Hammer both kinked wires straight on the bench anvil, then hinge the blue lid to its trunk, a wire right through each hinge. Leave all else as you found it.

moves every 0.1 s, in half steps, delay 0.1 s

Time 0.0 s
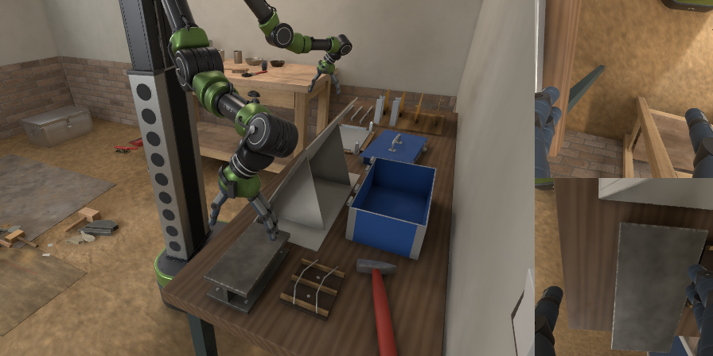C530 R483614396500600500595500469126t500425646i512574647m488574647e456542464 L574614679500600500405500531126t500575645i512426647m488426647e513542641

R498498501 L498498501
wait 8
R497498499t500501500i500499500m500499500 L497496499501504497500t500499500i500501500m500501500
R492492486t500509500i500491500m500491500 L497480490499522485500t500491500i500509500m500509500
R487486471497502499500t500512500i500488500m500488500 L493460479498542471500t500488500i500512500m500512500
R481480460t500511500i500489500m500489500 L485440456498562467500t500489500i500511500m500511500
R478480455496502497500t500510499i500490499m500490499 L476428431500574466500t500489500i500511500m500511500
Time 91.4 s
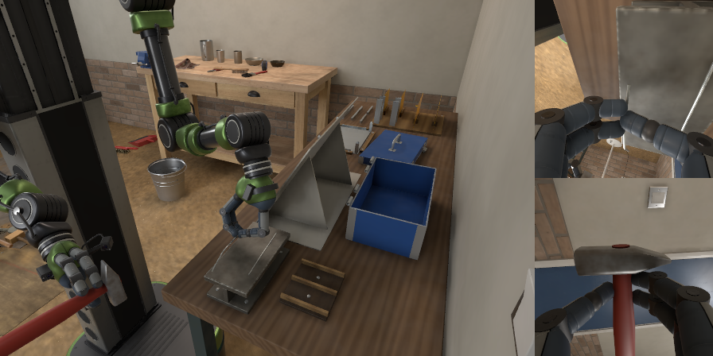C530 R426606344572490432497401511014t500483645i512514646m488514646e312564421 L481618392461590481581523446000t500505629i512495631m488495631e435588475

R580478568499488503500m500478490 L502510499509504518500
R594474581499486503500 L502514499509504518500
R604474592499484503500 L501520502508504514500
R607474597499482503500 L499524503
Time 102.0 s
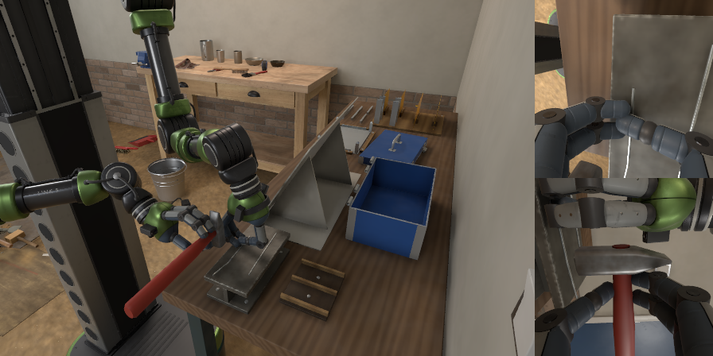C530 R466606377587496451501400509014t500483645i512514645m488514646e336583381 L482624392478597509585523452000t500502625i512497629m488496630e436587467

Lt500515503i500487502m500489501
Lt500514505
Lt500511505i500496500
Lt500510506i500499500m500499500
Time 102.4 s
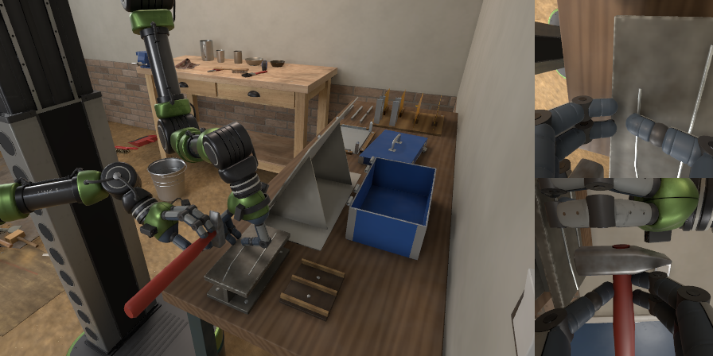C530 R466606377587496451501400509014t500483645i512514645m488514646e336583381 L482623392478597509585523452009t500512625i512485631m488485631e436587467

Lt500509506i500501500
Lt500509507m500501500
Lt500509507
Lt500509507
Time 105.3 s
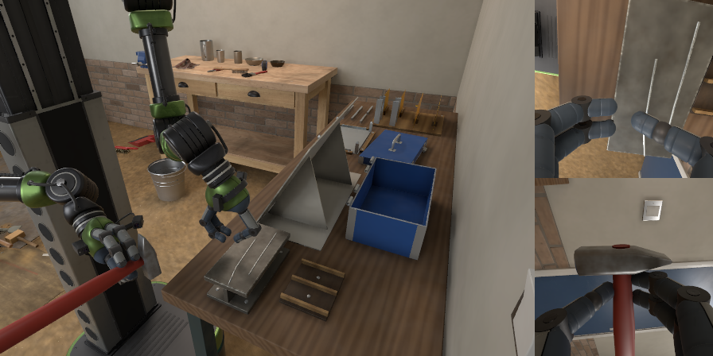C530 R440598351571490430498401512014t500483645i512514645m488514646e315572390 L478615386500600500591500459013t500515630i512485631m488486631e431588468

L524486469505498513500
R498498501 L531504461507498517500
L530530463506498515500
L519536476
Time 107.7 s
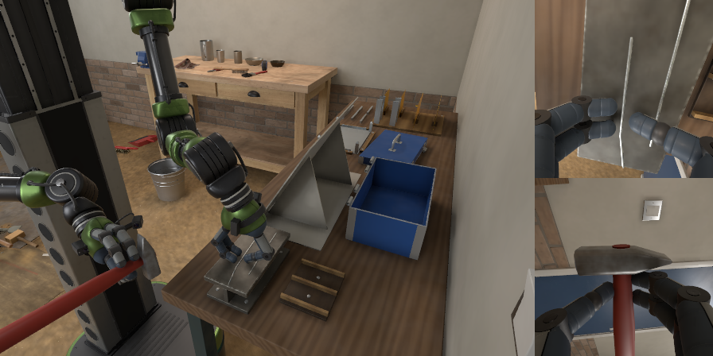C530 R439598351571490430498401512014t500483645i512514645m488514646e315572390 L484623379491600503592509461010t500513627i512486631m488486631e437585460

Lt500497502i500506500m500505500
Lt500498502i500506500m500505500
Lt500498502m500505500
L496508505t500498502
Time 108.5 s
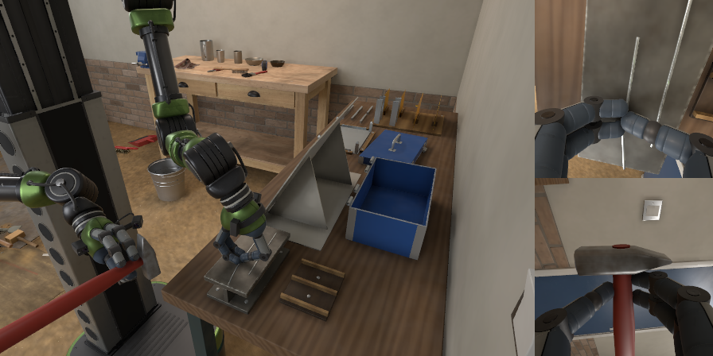C530 R439598351571490430498401512014t500483645i512514645m488514646e315572390 L483623379491600503592510461000t500506627i512495630m488495630e437585460

hold
Lt500498500
Lt500497500i500504499m500504499
hold
L497506504t500496499i500505498m500504498
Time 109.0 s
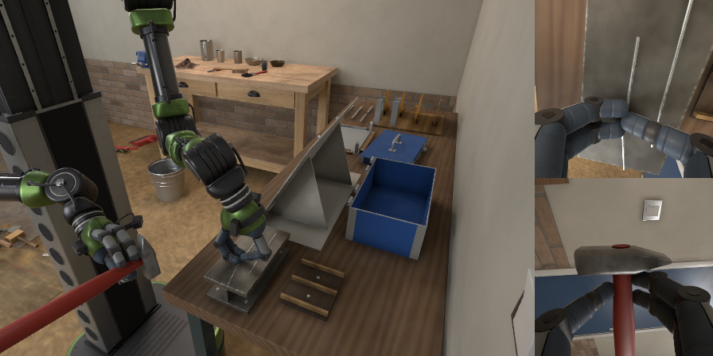C530 R439598351571490430498401512014t500483645i512514645m488514646e315572390 L483624379491600503592510461000t500506627i512495630m488495630e437585460

L497500504
L497490504t500495498i500505497m500505497
L497476504
L496462500t500494496i500506496m500506496
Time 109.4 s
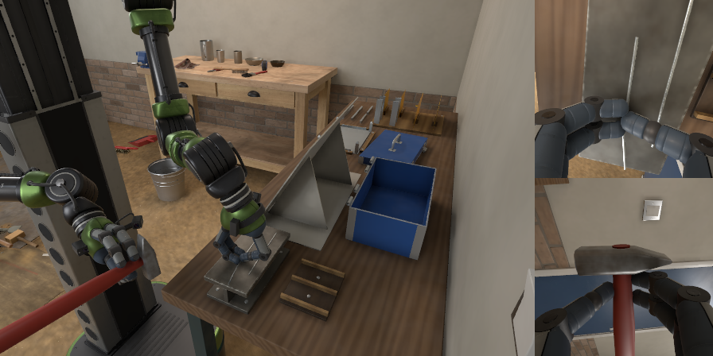C530 R440598351571490430498401512014t500483645i512514645m488514646e315572390 L483623379491599504592510461000t500506628i512495631m488495631e437585460

L483452477497502495500
L466456454494502489500t500493496i500508496m500507496
L453480434491502484500
L449508430491502484500t500492495i500508495
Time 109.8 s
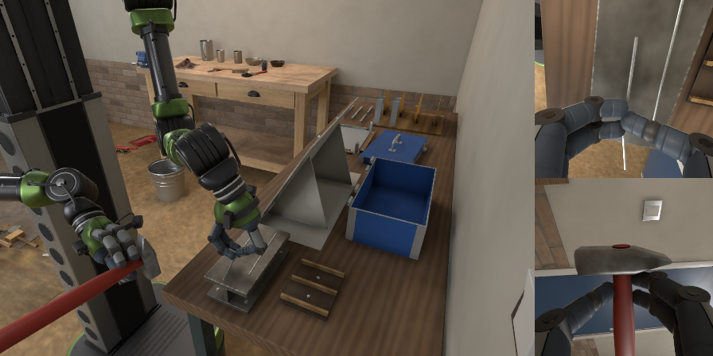C530 R440598351571490430498401512014t500483645i512514645m488514646e314572390 L481617375494600502592507460000t500506628i512495631m488495631e436584458

L460518447t500491494i500509494m500508495
hold
Lt500490493i500510493m500509494
hold
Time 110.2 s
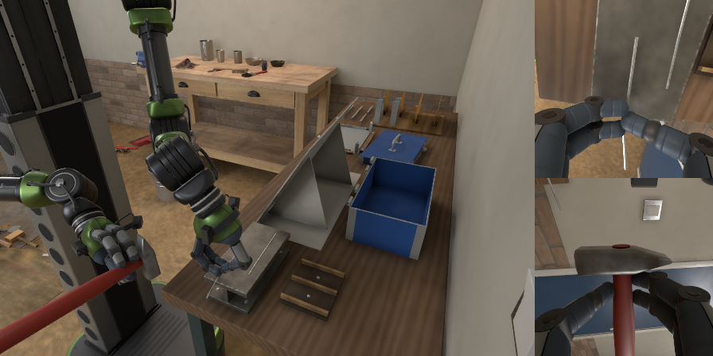C530 R439598351571490430498401512014t500483645i512514645m488514646e315572390 L475619366500600499591500459000t500506628i512496631m488495631e434583454

hold
Lt500489492i500511493m500510494
L497502504t500490493i500510493m500509494
L497512504502500499500t500492495i500508495m500507496
L498522505504500498500t500494497i500507496m500505497
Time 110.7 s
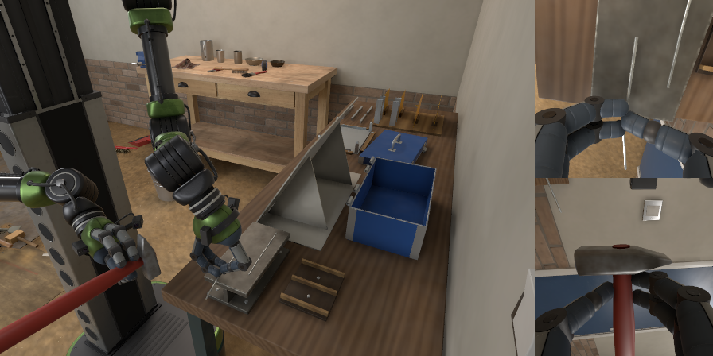C530 R440598351571490430498401512014t500483645i512514645m488514646e315572390 L475619366500600499591500459000t500506628i512496631m488495631e434583454

L498524505t500495497i500506496m500504497
L499520503t500496498i500505497m500504498
L499512503t500497498i500504497m500503498
hold
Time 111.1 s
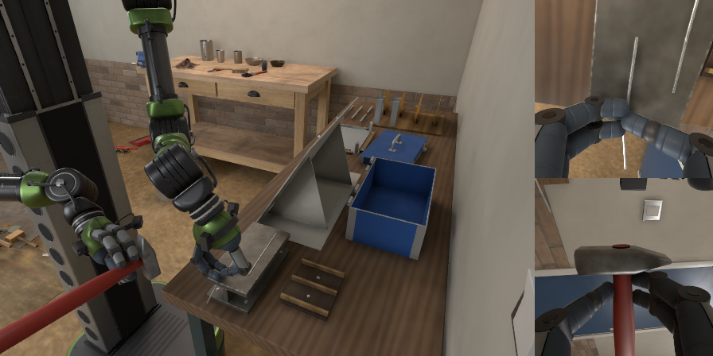C530 R440598351571490430498401512014t500483645i512514645m488514646e315572390 L475622367500600501591500459000t500506628i512496631m488495631e434583454

hold
Lt500498499m500502499
Li500503498
hold
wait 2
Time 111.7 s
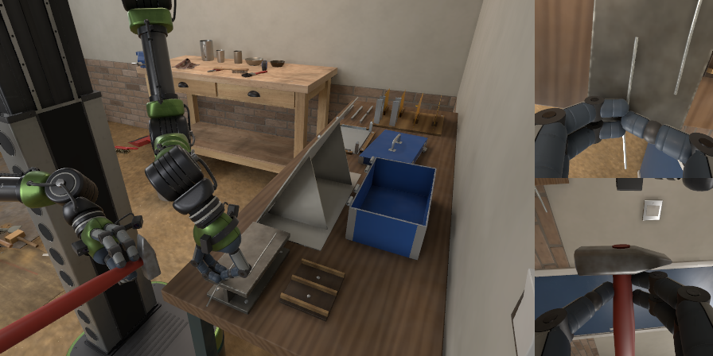C530 R440598351571490430498401512014t500483645i512514645m488514646e315572390 L475623366500600501591500459000t500506628i512496631m488495631e434583454

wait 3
Lt500499500i500502499m500501500
Lt500499500i500501500m500501500
Lt500502500i500498500m500498500
Lt500503500i500497500m500497500
Lt500505500i500495500m500495500
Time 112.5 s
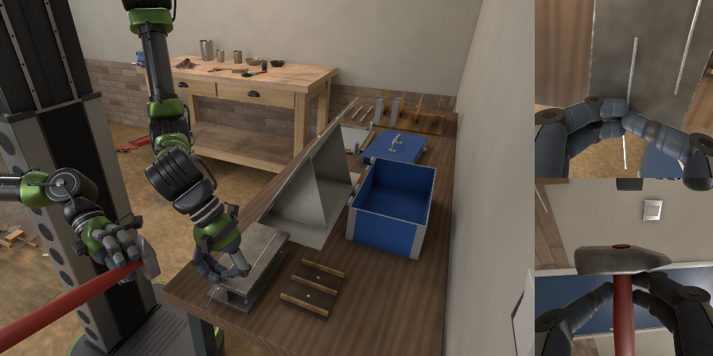C530 R440598351571490430498401512014t500483645i512514645m488514646e315572390 L475623367500600501591500459000t500507628i512495631m488495631e434583454

Lt500508500i500491500m500490500
Lt500507501i500491500m500490500
Lm500491500
Lt500504501i500497500m500497500
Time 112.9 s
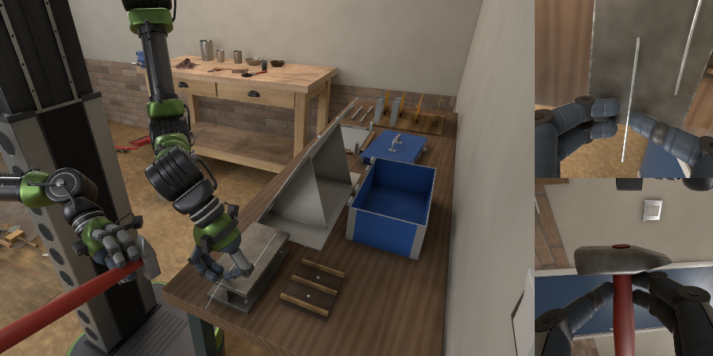C530 R440598351571490430498401512014t500483645i512514645m488514646e315572390 L475623367500600501591500459011t500514628i512487631m488486631e434583454

Lm500501500
Lt500503502i500501500
hold
L501494502t500503502
L502480504
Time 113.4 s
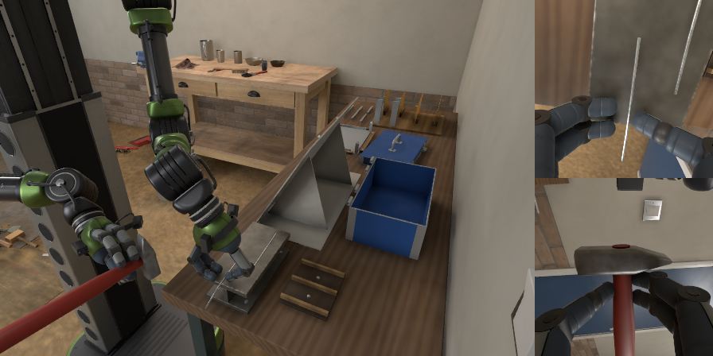C530 R439598351571490430498401512014t500483645i512514645m488514646e315572390 L475623367501600501591500459014t500517629i512486631m488485631e434583454

L506474511501500502500
L512478527501500506500t500499500
L518486542502502508500t500497499
L524494553504502512500
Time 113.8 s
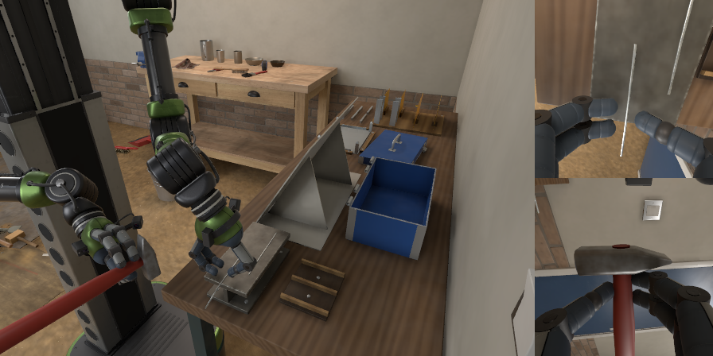C530 R440598351571490430498401512014t500483645i512514645m488514646e315572390 L476620369498600501591502459015t500518630i512486631m488486631e434584455

L521496548503502510500
L515498533
hold
hold
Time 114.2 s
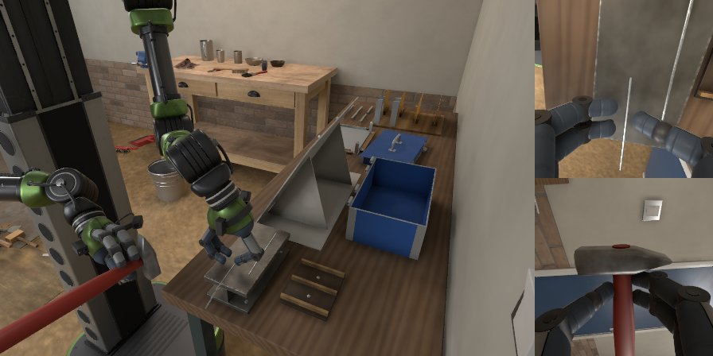C530 R440598351571490430498401512014t500483645i512514645m488514646e315572390 L479620375494600503591506459013t500516630i512486631m488486631e435584458

hold
hold
L499506503498500501500
L502514504
L502520504
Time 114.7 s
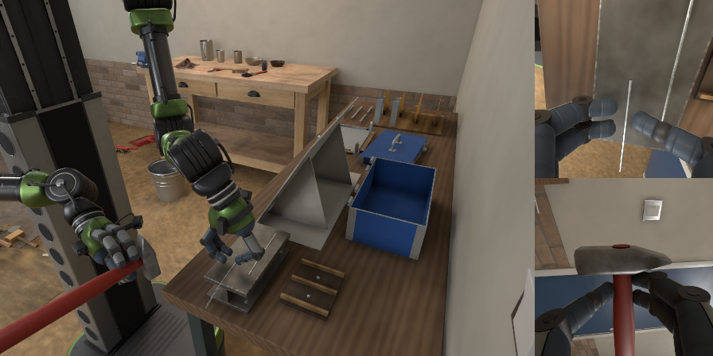C530 R440598351571490430498401512014t500483645i512514645m488514646e315572390 L479620375494600503591507459013t500516630i512486631m488486631e435584458

L501518502498498501500
hold
hold
L499502503
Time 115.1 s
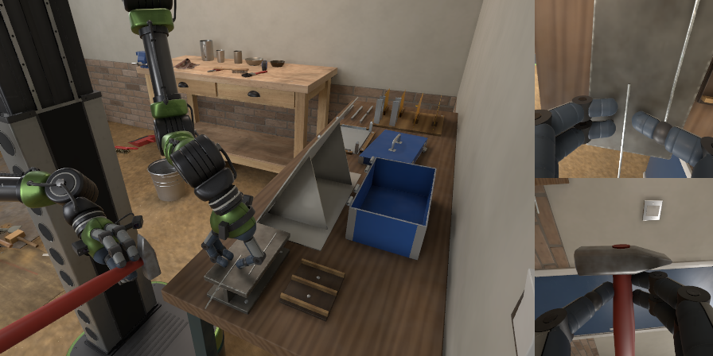C530 R440598351571490430498401512014t500483645i512514645m488514646e315572390 L480623375493600502591507459013t500516629i512486631m488486631e435585459

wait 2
Lt500496501i500505500m500505500
hold
Lt500496501i500505500m500505500
Lt500495501i500506500m500505500
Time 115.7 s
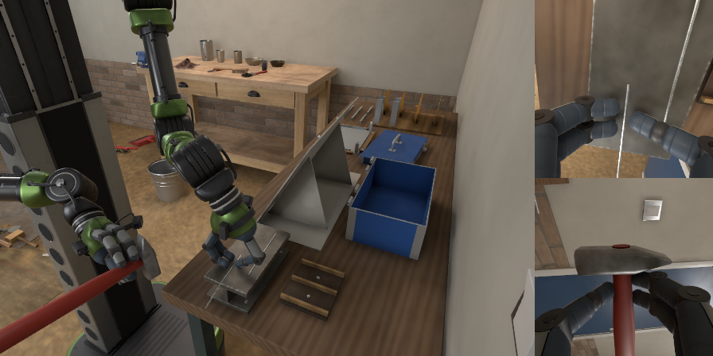C530 R440598351571490430498401512014t500483645i512514645m488514646e315572390 L480623375493600502591507459007t500513629i512489631m488489631e435585459

Lt500495500i500505500m500505500
Lt500495500i500505500m500505500
Lt500498499i500502499m500502499
Lt500495497i500505497m500505497
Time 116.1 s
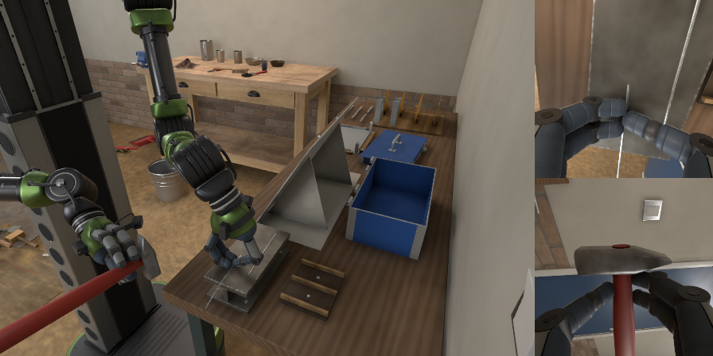C530 R440598351571490430498401512014t500483645i512514645m488514646e315572390 L480623375493600502591507459000t500507629i512494631m488494631e435585459

Lt500491493i500508494m500508495
Lt500489492i500510493m500510494
hold
Lt500489492
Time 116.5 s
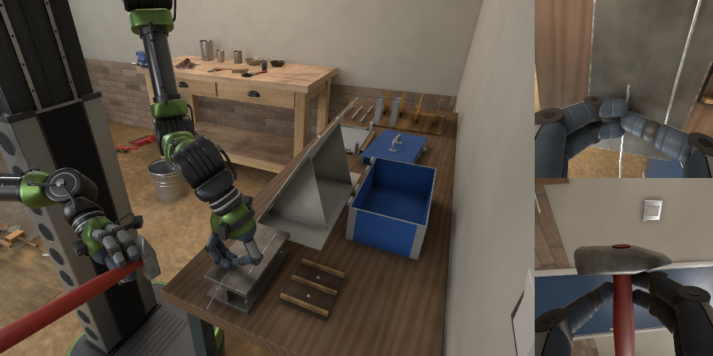C530 R440598351571490430498401512014t500483645i512514645m488514646e315572390 L480623375493600502591507459000t500506628i512495631m488495630e435585459

hold
L499494503
L499486503
L499476503495500503500
L500464504487500505500
L502458521483502507500
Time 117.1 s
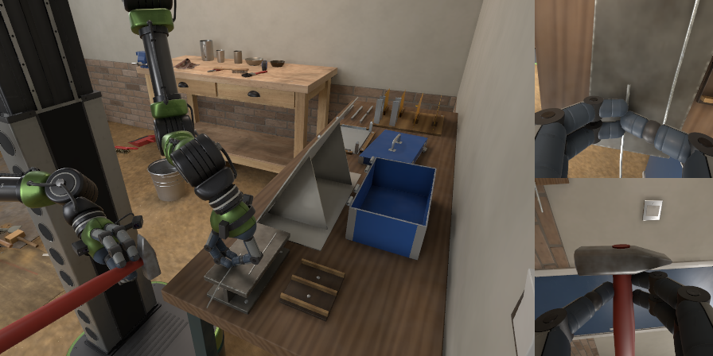C530 R440598351571490430498401512014t500483645i512514645m488514646e315572390 L480622375493600501591507459000t500506628i512495631m488495630e435585459

L504458554489506506500
L507476585496510502500
L509508602502512499500
L508528591504510498500
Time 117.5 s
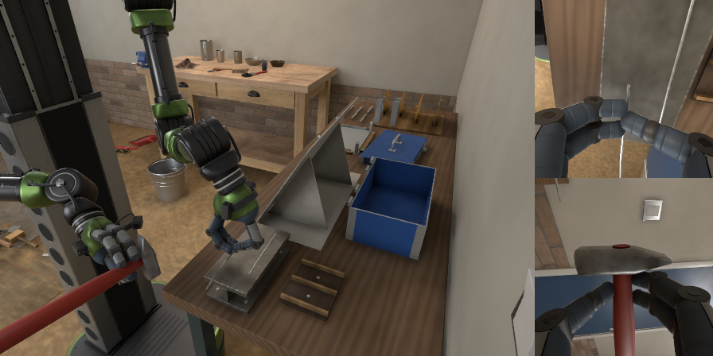C530 R440598351571490430498401512014t500483645i512514645m488514646e314572390 L480616380490599495590507457000t500506628i512495631m488495630e435586465

L504528562
hold
L500506513
hold
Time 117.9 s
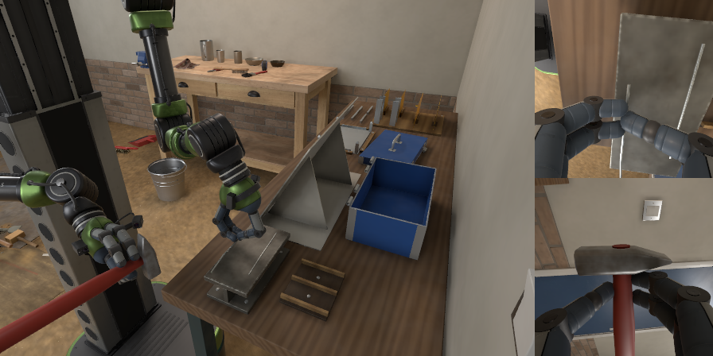C530 R440598351571490430498401512014t500483645i512514645m488514646e314572390 L481620392491600497588507453000t500506628i512495631m488495630e431589474

hold
hold
R525500530501494502500t500529485i500478490 L499504503507502510500
R553502556502486504500 L500508500513502520500
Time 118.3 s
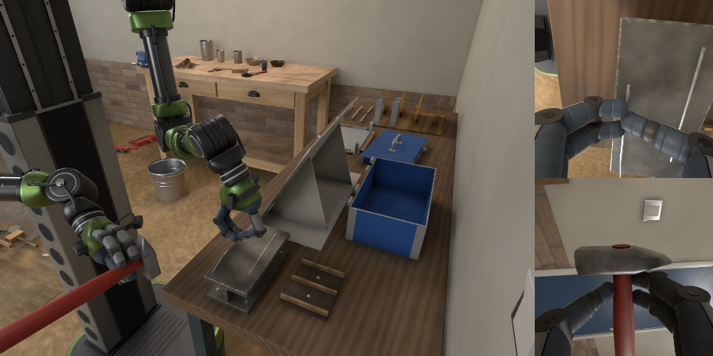C530 R440598351571490430498401512014t500483645i512514645m488514646e315572390 L481620392491600497588507453000t500506628i512495631m488495630e431589474

R576504577502482504500 L502510499516504530500
R584504584503480505500 L504512498517504532500
R587506590503478505500 L504518500513504525500
R585508591503476505500 L501522502
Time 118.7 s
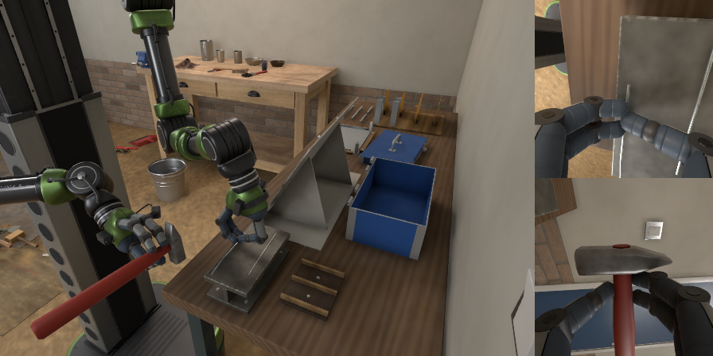C530 R451599362577492437499401511014t500483645i512514646m488514646e322576383 L481622392477597506585523453000t500506628i512495631m488495630e435587469

R583518591503474505500 L497518504
R577526584503476505500
R557530560502482504500
R534528534
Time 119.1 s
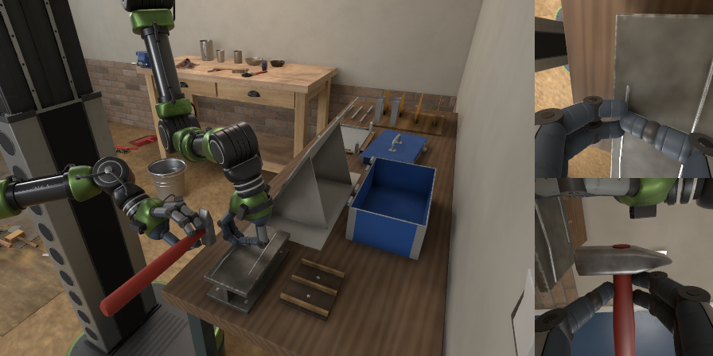C530 R463602375585495447500400509014t500483645i512514646m488514646e333582380 L481623392473596508583528452000t500505627i512495630m488495630e437586466

R513518516501494502500 L497512504
hold
R499502503
hold
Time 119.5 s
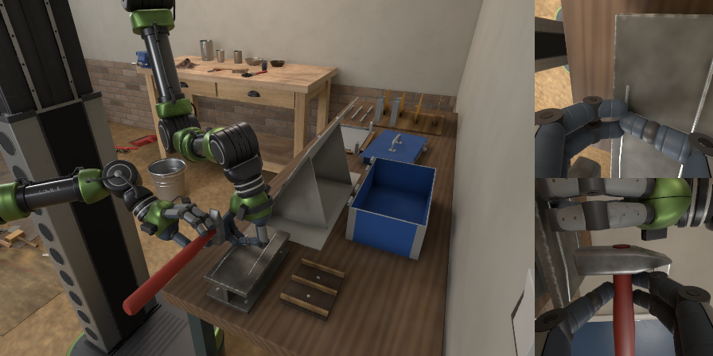C530 R466605378586496450501400509014t500483645i512514646m488514646e337583380 L482623392473596508583528452000t500505627i512494630m488494630e437586466

R500498500
hold
hold
Lt500490494i500511494m500511493
hold
R502498499
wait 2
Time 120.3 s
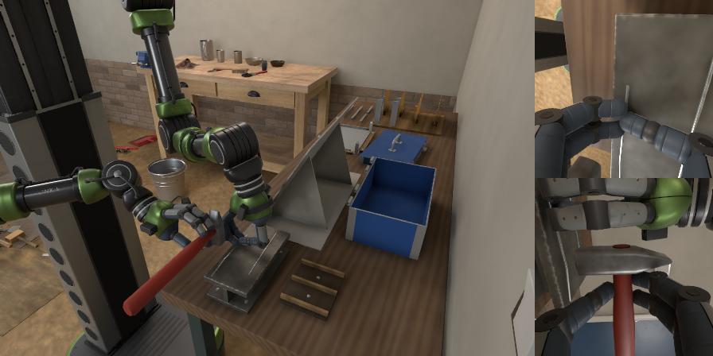C530 R466605378586496450501400508014t500483645i512514646m488514646e337583380 L482623392473596508583528452000t500505627i512494630m488494630e437586466

hold
hold
R506442477492498489500 L497512504507500505500t500487491i500514492m500514491
R509396454486496478500 L497512504514500509500t500486490i500515491m500515490
R508394455486496478500 L497512504515498510500
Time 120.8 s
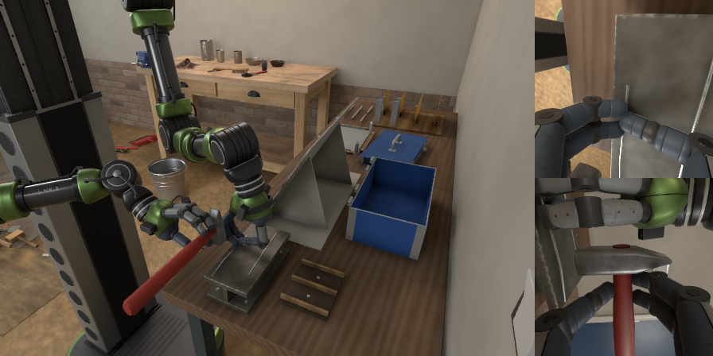C530 R467602376587494450499401510014t500483645i512514646m488514646e336583381 L482623392472596509583529453000t500505627i512494630m488494630e438586466

R508452473494498489500
R522604502510502519500
R534712520524504540500 L497512504503500501500
R516602512510502519500
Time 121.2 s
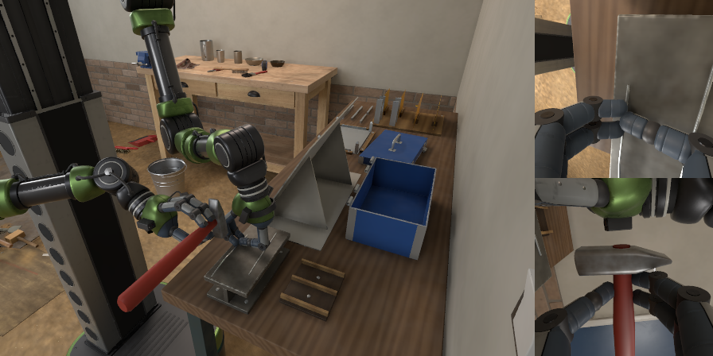C530 R469600372587491451496401511014t500483645i512514646m488514646e335583384 L482623392468594514582534455000t500505627i512494630m488494630e440585463

R485422497492498486500
R465390510488498482500t500526486i500474488m500477489
R467462531497500495500 L496510505t500485489m500514491
R477534537504502507500
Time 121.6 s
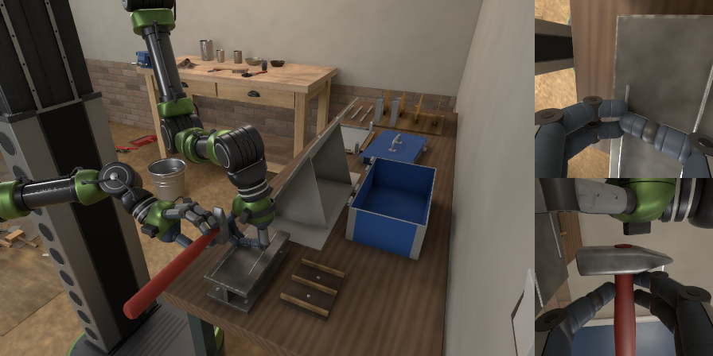C530 R468600374587491451496401511014t500484644i512515646m488515646e336583384 L482623392468594514582535455000t500505627i512494630m488494630e440585463

R492542527
hold
hold
hold
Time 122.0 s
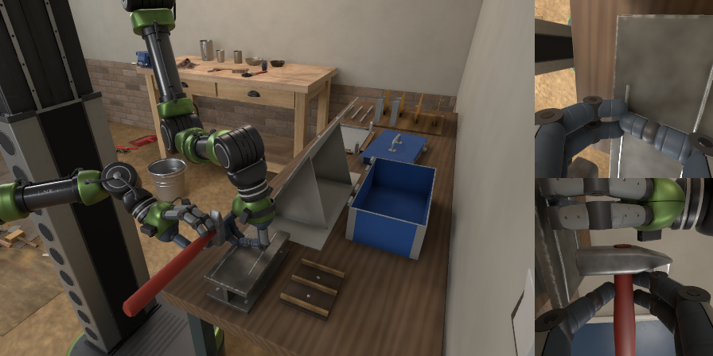C530 R467605377587495450500400509014t500484645i512515646m488515646e336583381 L482623392468594514582535455000t500505627i512494630m488494630e440585463

hold
R509442486490496485500 L496510505504500498500
R516396471480494475500 L496510505505500497500
R515394469480494475500
R513452482489498488500 L496510505504500498500
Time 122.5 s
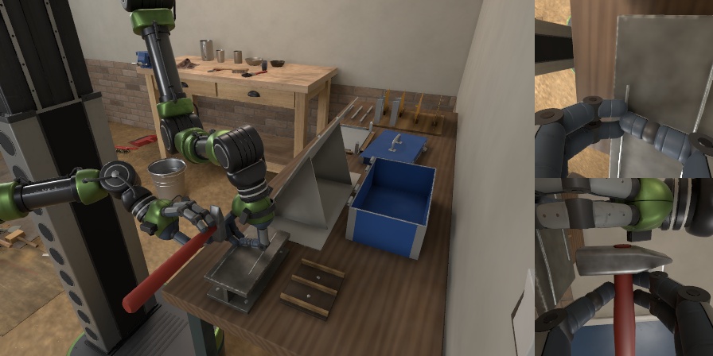C530 R468600376587489452495401512014t500484645i512515646m488515646e335583382 L482623392469594515582534455000t500505627i512494630m488494630e440585462

R523604508509502520500
R533712523522504541500
R516602512510502519500
R486422496491498484500
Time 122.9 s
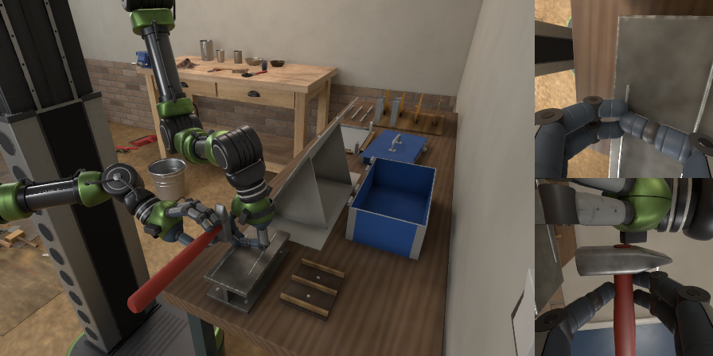C530 R471605375587491452497401513014t500484645i512515646m488515646e339584384 L482623392470594516583534455000t500505627i512494630m488494630e440585462

R462390502488498482500
R459464520497500495500
R470538525505502509500 L497508504502500499500
R485546519 L497508504
